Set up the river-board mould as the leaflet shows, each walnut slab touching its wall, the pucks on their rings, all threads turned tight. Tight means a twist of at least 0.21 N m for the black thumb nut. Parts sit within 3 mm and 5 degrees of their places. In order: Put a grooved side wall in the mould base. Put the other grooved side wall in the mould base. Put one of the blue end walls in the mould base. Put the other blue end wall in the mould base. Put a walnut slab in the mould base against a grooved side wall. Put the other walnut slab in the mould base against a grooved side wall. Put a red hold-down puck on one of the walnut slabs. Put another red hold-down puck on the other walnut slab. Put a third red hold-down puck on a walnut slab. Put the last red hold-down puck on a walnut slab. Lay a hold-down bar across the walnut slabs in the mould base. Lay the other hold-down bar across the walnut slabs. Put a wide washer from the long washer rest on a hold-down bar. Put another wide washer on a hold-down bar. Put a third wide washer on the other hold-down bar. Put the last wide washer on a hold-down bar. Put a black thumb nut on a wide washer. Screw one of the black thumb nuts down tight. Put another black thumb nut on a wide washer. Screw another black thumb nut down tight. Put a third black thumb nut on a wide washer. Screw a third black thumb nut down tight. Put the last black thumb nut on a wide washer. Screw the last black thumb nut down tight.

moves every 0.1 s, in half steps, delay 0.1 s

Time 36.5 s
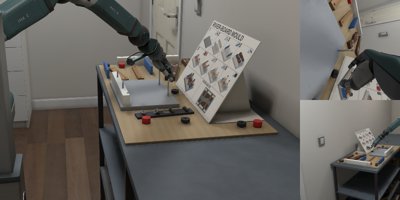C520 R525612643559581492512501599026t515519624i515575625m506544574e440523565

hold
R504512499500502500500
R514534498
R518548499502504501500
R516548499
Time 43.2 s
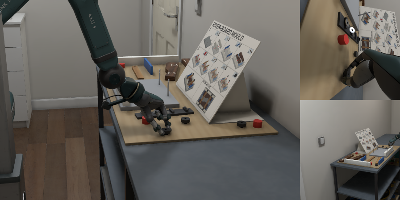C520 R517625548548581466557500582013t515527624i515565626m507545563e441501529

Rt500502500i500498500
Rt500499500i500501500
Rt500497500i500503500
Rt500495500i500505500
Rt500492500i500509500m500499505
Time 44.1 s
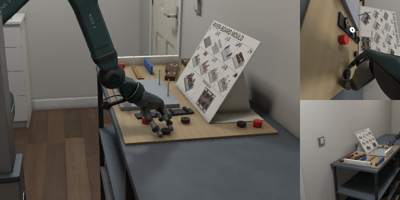C520 R516625548548581466557500582027t514518624i515576625m506544569e441501529

Rt501503500i500499500
Rt501509499i501493499m500499500
Rt501511499i501490499m500500497
Ri501492499
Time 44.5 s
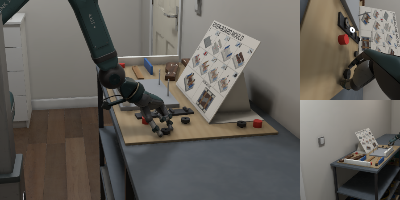C520 R516625548548581466557500582026t514519624i515576625m507544573e441501529

Ri501495500m500500497
Rt501501500i500498500m500500497
Rt501498500i500500501m500500497
Rt500494501i499504501
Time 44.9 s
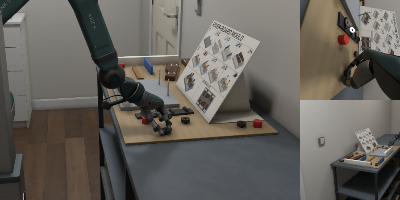C520 R517625548548581466557500582015t515527623i516569625m506544569e441501529

R500498500t500494501m500500501
R500480500m500500503
R500460500502502501500m500500504
R497454503510510507500t500498500i500501500m500500506
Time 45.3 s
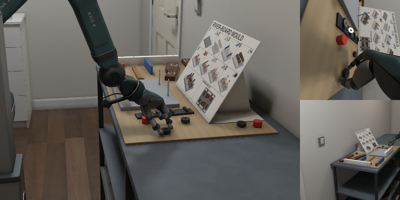C520 R517624548548581466557500582022t515522624i515573626m506544569e440500529

R494458508516516512500m500500502
R495464510521522515500m500500502
R493466510523524516500m500500501
R493468510524526518500
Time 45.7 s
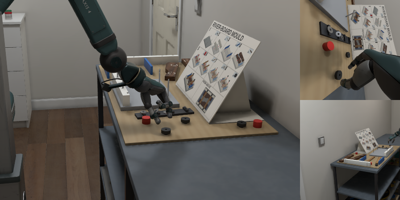C520 R515615549537588472567496574024t515520624i515574626m507543573e433494527

R493470512522526519500
R493470510522526517500
R493470510522526517500
R491470511522528517500
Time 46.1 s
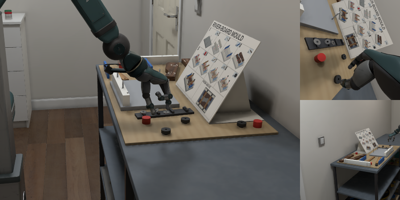C520 R513609552523595480579494561024t515520624i515574626m507543574e428491525

R491470511522528517500
R492470509520528517500
R492470509519526515500
R494476508514522513500
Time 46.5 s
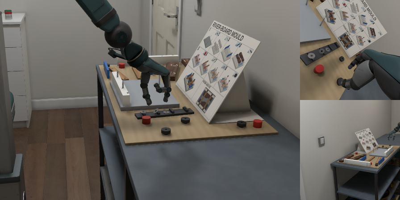C520 R510602554506600493591497541024t515520624i515574626m507543574e424488524

R493484506511516509500
R497490503506510507500
hold
hold
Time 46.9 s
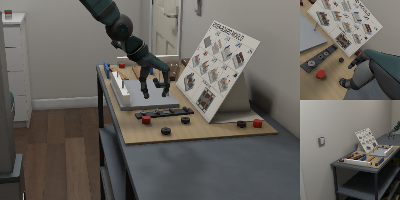C520 R509599556500600500595500531024t515520624i515574626m507543574e421487523

hold
B501500500
B505500500
B511500500
B517500501
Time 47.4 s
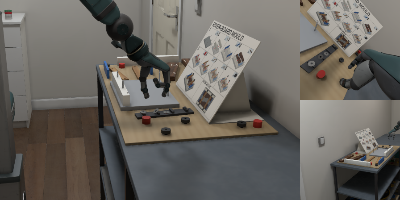C520 R509599556500600500595500531024t515520624i515574626m507543574e421487524

B522500501
B528500502
B533500502
B538500502
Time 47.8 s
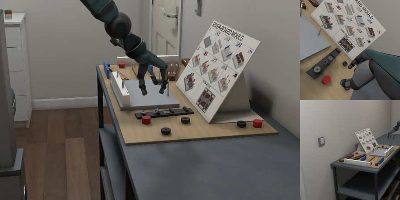C520 R507599565500600500595500531024t515520624i515574626m507543574e419487533

B543500502
B548500502
B553500503
B557500503
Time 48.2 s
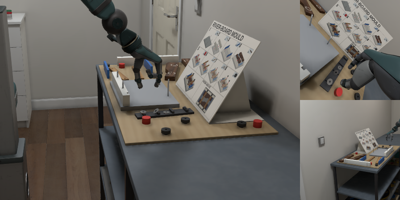C520 R503599583500600500595500532024t515520624i515574626m507543574e415487550

B561500503
B564500503
B567500503
B570500504
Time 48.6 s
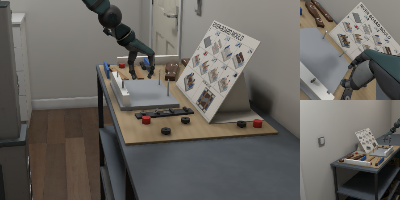C520 R497599608500600500595500533024t515520624i515574626m507543574e410487574

B573501504
B575501504
B576500502
B577500501
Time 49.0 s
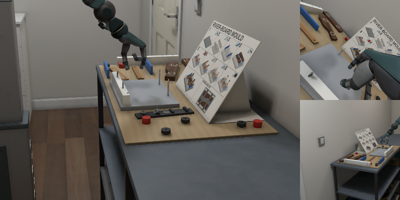C520 R489599639500600500594500534024t515520624i515574626m507543574e402487604

B578500503
B578500504
B578500503
B577500504
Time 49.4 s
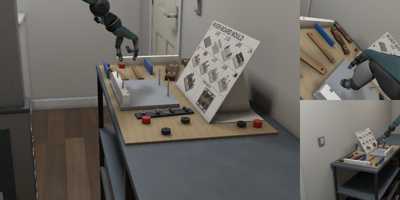C520 R481599671500600500594500534024t515520624i515574626m507543574e394487635

B576501504
B574501504
B573500502
B570500501
